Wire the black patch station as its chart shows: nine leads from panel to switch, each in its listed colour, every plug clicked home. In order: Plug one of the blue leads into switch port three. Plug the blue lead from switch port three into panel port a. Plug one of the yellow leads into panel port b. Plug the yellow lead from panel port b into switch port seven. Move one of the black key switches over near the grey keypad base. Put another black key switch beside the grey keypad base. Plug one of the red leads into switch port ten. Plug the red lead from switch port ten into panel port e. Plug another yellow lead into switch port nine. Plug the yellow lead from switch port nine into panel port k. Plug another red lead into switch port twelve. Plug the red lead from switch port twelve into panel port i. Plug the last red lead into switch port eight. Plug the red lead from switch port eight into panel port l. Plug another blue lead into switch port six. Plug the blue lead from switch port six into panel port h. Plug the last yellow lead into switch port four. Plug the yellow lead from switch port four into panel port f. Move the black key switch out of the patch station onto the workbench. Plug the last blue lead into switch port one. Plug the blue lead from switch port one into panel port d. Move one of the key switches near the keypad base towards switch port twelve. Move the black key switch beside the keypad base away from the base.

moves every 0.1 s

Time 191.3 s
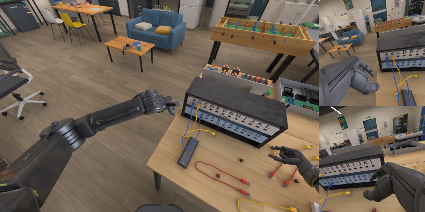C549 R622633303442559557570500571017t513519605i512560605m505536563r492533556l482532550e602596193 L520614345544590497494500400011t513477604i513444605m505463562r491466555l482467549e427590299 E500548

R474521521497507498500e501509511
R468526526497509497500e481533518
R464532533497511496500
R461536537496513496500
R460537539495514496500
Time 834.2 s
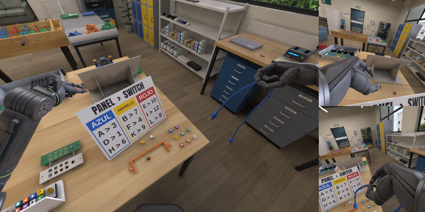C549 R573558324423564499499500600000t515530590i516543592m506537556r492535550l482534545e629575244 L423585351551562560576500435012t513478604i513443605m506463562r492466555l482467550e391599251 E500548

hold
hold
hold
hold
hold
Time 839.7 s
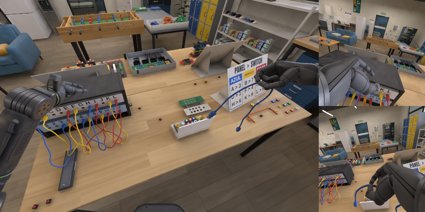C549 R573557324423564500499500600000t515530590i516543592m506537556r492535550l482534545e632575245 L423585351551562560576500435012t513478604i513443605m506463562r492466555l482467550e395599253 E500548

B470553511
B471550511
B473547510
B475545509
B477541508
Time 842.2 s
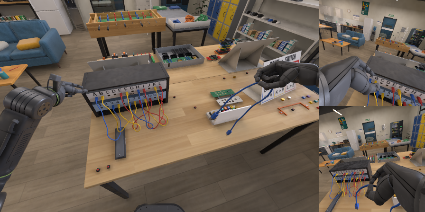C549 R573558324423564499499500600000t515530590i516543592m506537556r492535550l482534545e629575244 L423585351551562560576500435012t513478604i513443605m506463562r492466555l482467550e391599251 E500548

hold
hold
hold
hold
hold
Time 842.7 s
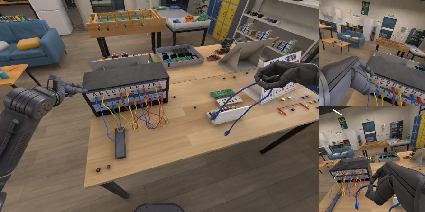C549 R573558324423564499499500600000t515530590i516543592m506537556r492535550l482534545e629575244 L423585351551562560576500435012t513478604i513443605m506463562r492466555l482467550e391599251 E500548

hold
hold
hold
hold
hold
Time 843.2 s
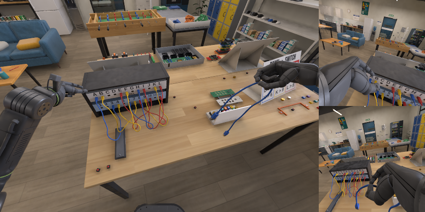C549 R573558324423564499499500600000t515530590i516543592m506537556r492535550l482534545e629575244 L423585351551562560576500435012t513478604i513443605m506463562r492466555l482467550e391599251 E500548

hold
hold
hold
hold
hold
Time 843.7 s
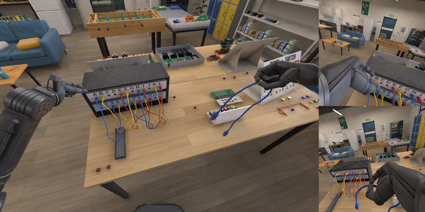C549 R573558324423564499499500600000t515530590i516543592m506537556r492535550l482534545e629575244 L423585351551562560576500435012t513478604i513443605m506463562r492466555l482467550e391599251 E500548

hold
hold
hold
R492501503500501500500
R484503508500503500500
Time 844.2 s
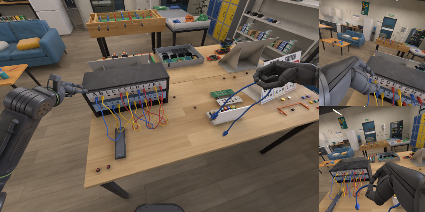C549 R572558325423564500500500600000t515530590i516543592m506537556r492535550l482534545e629574244 L423585351551562560576500435012t513478604i513443605m506463562r492466555l482467550e391599251 E500548

R473505514500504500500
R466507518500506500500i501495497e507458507
R464508519500507500500t500505498e503472516
R466508518501507500500i501494496m500500499r500500499l500500499
R464507518501506500500t500507497i501493495m500500498r500500498l500501499
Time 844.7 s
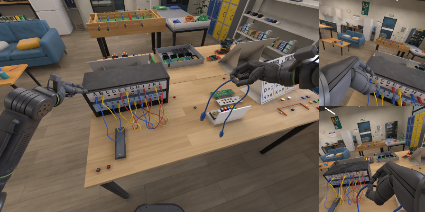C549 R558562333424564506508500600000t515530591i516543592m506537555r492535549l482534545e630564249 L423585351551562560576500435012t513478604i513443605m506463562r492466555l482467550e391600251 E500548

R459508520501506500500t501507497
R453509520500506500500i501492495r500501498l500501499
R449510517500506499500t500507496m500501499
R446511512500506499500l500500499
R445512506501505499500e467516544
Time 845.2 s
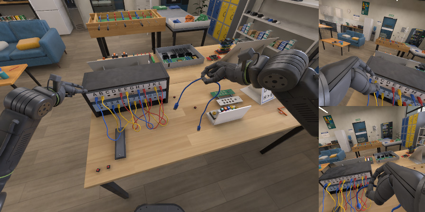C549 R537566341425565512517501599000t515530591i517543592m506538553r492536547l482535543e619577271 L423585351551562560576500436012t513478604i513443605m506463562r492466555l482467550e391599250 E500548

R446513502501504499500e470506539
R447513499500502498500e475494536
R447514496500501498500e477487534
R447514493500501498500e476482534
R448514490e473479533
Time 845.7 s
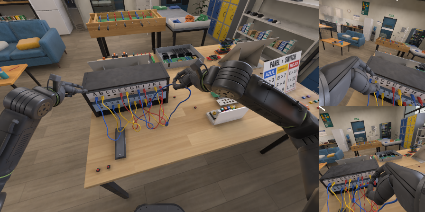C549 R513573341428567515520500598000t515530591i517543592m506538553r492536547l482535543e607575287 L423585351551562560576500435012t513478604i513443605m506463562r492466555l482467550e391599250 E500548

R449514485500500498500e472478532
R452514480500499498500e471476529
R456513474499498498500e472477526
R462512470499497498500e474478522
R469511470499497498500e476476519
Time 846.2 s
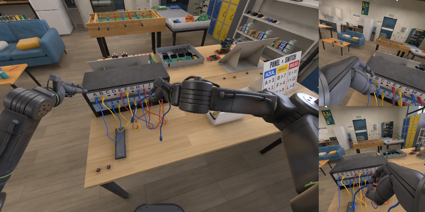C549 R493579331429569513518500598000t515530591i517543592m506538553r492536547l482535543e595566300 L423585351551562560576500435012t513478604i513443605m506463562r492466555l482467550e392599250 E500548

R475509472500497498500e479476515
R482506478e484475512
R487504483500498499500e486481508
R494503490i501493495e493489504
Rt500505498i500495497e497494502
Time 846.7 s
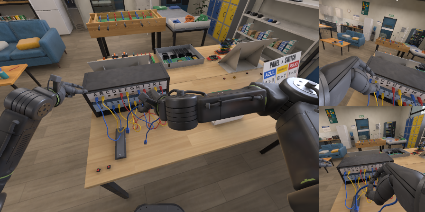C549 R486582324430571511516500599000t515530591i516543592m506538553r492536547l482535543e588557305 L423586351551561560576500435012t513478604i513443605m506463562r492466555l482467550e392600250 E500548

R501500498t500504498i500496497m500499501r500500501l500500501 Le500502502
Ri501496497m500499502r500499502
Rl501499502
Rm500500502
hold
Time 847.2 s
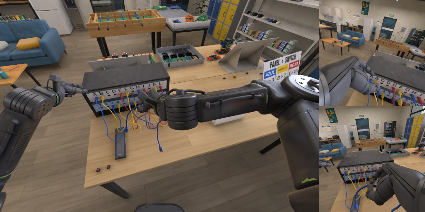C549 R486582323430571511515500599000t515530590i516543592m506537555r492535549l482534545e588555305 L423585351551561560576500435012t513478604i513443605m506463562r492466555l482467550e392599250 E500548

Rr500500501
R502499499
hold
hold
hold
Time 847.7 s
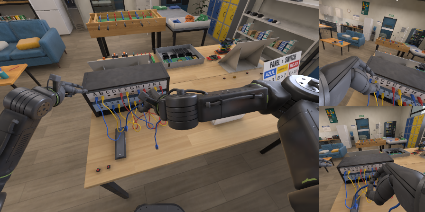C549 R486582324430571511515500599000t515530590i516543592m506537556r492535550l482534545e588555305 L423585351551562560576500435012t513478604i513443605m506463562r492466555l482467550e392599250 E500548

hold
hold
hold
hold
hold
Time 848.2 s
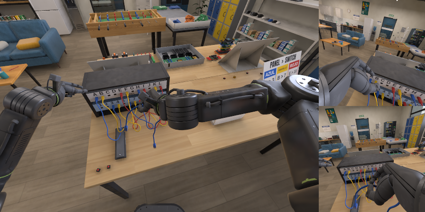C549 R486582324430571511515500599000t515530590i516543592m506537556r492535550l482534545e588555305 L423585351551562560576500435012t513478604i513443605m506463562r492466555l482467550e392599250 E500548

hold
hold
hold
hold
hold
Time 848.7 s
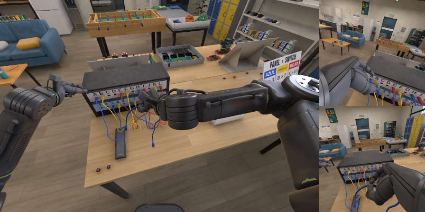C549 R486582324430571511515500599000t515530590i516543592m506537556r492535550l482534545e588555305 L423585351551562560576500435012t513478604i513443605m506463562r492466555l482467550e392599250 E500548

hold
hold
hold
hold
hold
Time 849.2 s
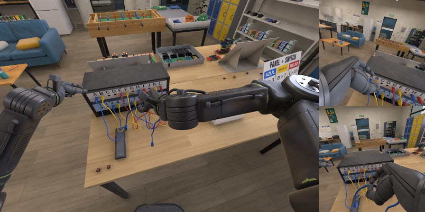C549 R486582324430571511515500599000t515530590i516543592m506537556r492535550l482534545e588555305 L423585351551562560576500435012t513478604i513443605m506463562r492466555l482467550e392599250 E500548

hold
hold
hold
hold
hold
hold
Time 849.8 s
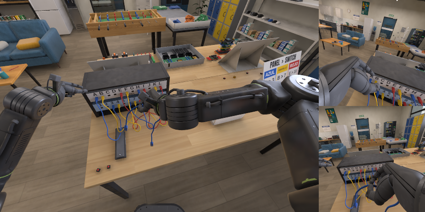C549 R486582324430571511515500599000t515530590i516543592m506537556r492535550l482534545e588555305 L423585351551562560576500435012t513478604i513443605m506463562r492466555l482467550e392599250 E500548

hold
hold
R506506499500499499500e506499497
R512513499e511496494
R519522500499498498500e521500490
R524527501499497497500e524505487
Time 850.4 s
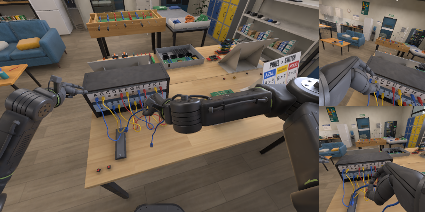C549 R490588324431572510514500599000t515530590i516543592m506537556r492535550l482534545e591556303 L423586351551561560576500435012t513478604i513443605m506463562r492466555l482467550e392600250 E500548

R528530504499496496500e527511483
R530531507500496495500e528515481
R531531508500497495500i501495497
R531531509500497495500t501505498
R530530510499497495500i501494496m500500499r499500499l500501499
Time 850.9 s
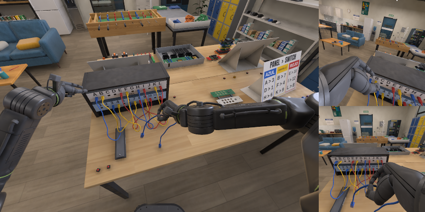C549 R503601327436577506508500600000t515530590i516543592m506537556r492535550l482534545e603561295 L423585351551562560576500435012t513478604i513443605m506463562r492466555l482467550e391599250 E500548

R529531511499497495500t500506497i501493496m500500498r499501498
R528532512500498495500t501507497
R527532512500498495500i502492495m500500498r500501498l500500499
R526533513500498495500e510505489
R525533513500498495500e509503491
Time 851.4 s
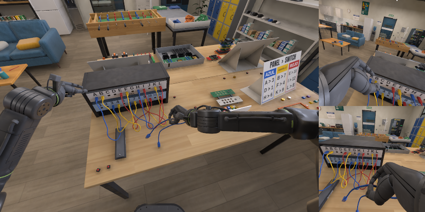C549 R515616333442581503505500600000t514530591i516543592m506537553r491536547l482535543e610564288 L423585351551562560576500435012t513478604i513443605m506463562r492466555l482467550e391600251 E500548

R525534512500498495500t501508496
R525534512500498495500
R526534511500498495500
R526534509500499495500
R527533507500499495500
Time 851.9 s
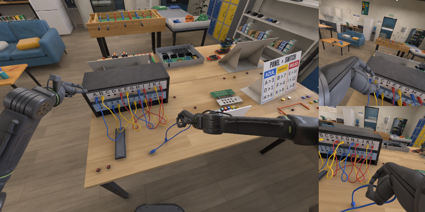C549 R526631338448585501502500600000t514530591i516543592m506537553r491536547l482535543e613567285 L423585351551562560576500435012t513478604i513443605m506463562r492466555l482467550e391600250 E500548

R527533505500500495500
R527534504500500494500e502508495
R527534503500500494500e501508496
R528534502500500494500e501507496
R529533501500500495500e501509495
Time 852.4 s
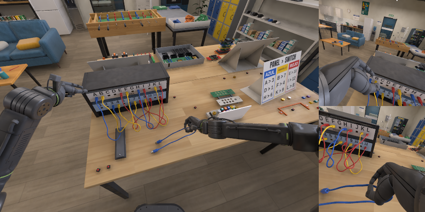C549 R538646340455589500501500600000t514530591i516543592m506537553r491536547l482535543e614571282 L423585351551562560576500435012t513478604i513443605m506463562r492466555l482467550e391600250 E500548

R529533501500500495500e501509495
R529533500500500494500e501510495
R529532500500501494500e500511495
R529532499501501495500e500512494
R527531499501500496500e499512495
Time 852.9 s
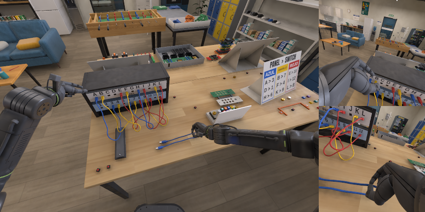C549 R551661341462593501501500600000t514530591i516543592m506537553r491536547l482535543e614575279 L423585351551562560576500435012t513478604i513443605m506463562r492466555l482467550e391599251 E500548

R525530498500500496500e498513496
R519526498500500496500
R514520498
R508512499t501507497i502493496
Rt500504498i501495497
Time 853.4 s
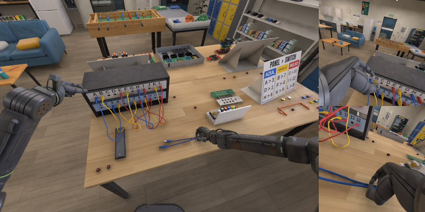C549 R558670340466594500501500600000t514530591i516543592m506537553r491536547l482535543e614580278 L423585351551562560576500435012t513478604i513443605m506463562r492466555l482467550e391599251 E500548

Ri501496497m500500501r500499501l500500501
R500500499m500500502
Rr500499502
Rm500500502l501500501
hold
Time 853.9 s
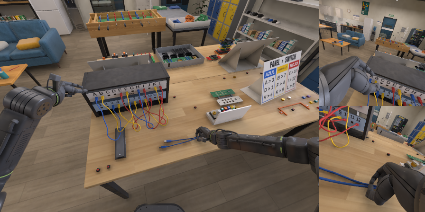C549 R558670340466594501501500600000t514530591i516543592m506537555r492535549l482535544e614580277 L423585351551562560576500435012t513478604i513443605m506463562r492466555l482467550e391599251 E500548

R499500499
hold
hold
hold
hold
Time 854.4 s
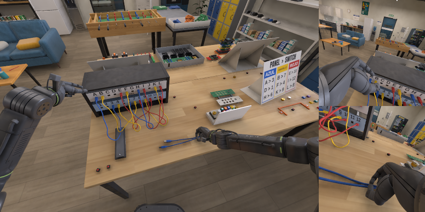C549 R558670340466594501501500600000t514530591i516543592m506537556r492535549l482535544e614580277 L423585351551562560576500435012t513478604i513443605m506463562r492466555l482467550e391599251 E500548

Rl500500501
Rt500502499i500498498m500500501r500500501
Rt500494501i499508500m500499503r500500502l500499502
Rt499487501i498518500m500500504l501498503
Rt499485500i497520500r500498503
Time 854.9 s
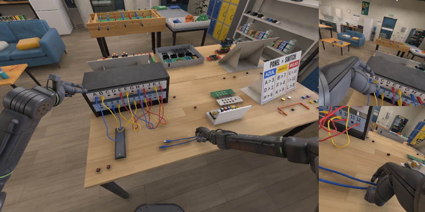C549 R558670340466594501501500600011t514522591i514555592m506537559r492535551l483533547e614580277 L423585351551562560576500435012t513478604i513443605m506463562r492466555l482467550e391599251 E500548

Rt499488500m499500504r500498503l500499503
Rt500494499r500499503
Rt500498500i500502500l500500503
Rm500500501
R500498499l500501503
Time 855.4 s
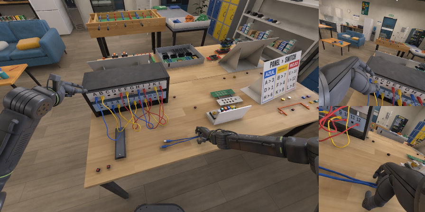C549 R558670340466594501501500600024t513514591i513564592m505536562r492533555l482532551e614580278 L423585351551562560576500435012t513478604i513443605m506463562r492466555l482467550e391599251 E500548

R500495499l500501502
R500490499l500501501
R500484499
R500476500500500501500
R501470499500500503500l500500499
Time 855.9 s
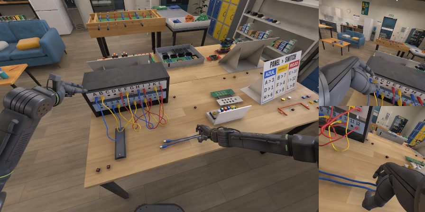C549 R558664341465594501501500600024t513514591i513564592m505537563r492533555l482533552e615577277 L423585351551562560576500435012t513478604i513443605m506463562r492466555l482467550e391599251 E500548

R501465499500500505500
R501463499500500507500
R501466499500500508500l500500499
R501471499500500509500e508482494
R501480500500500507500
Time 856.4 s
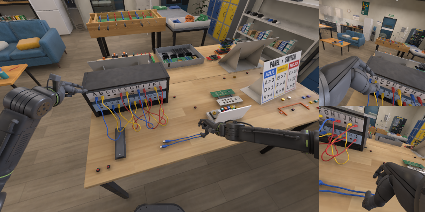C549 R558650341456590501502500600024t513514591i513564592m505537563r492533555l482533550e620568274 L423585351551562560576500435012t513478604i513443605m506463562r492466555l482467550e391600251 E500548

R500489500500500505500
hold
hold
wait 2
Rt500498504i499503505
Rt501492510i499511511
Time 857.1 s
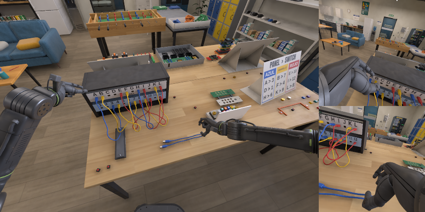C549 R558648341453588501502500600026t513513593i513567595m505537563r492533555l482533550e621567273 L423585351551562560576500435012t513478604i513443605m506463562r492466555l482467550e391600251 E500548

Rt500483513i499519512
Rt499478508i500517507
Rt500484503i501511501
Rt499492499i501505499
hold
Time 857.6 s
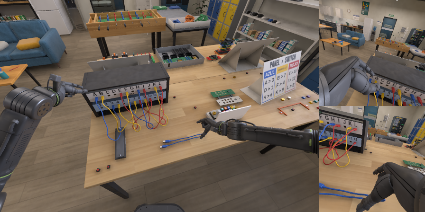C549 R558648341453588501502500600059t513491604i513588604m505537563r492533555l482533550e621567273 L423585351551562560576500435012t513478604i513443605m506463562r492466555l482467550e391600251 E500548

hold
Rt500499500
hold
R499500498t500507501i500497501 L502501498t500503500i500497500
R491503497500499503500t500514501i500492501 L511510495499503501500t500504500e494494496
R481506495500498506500i500489501 L521520492498505502500i500497500e493494493
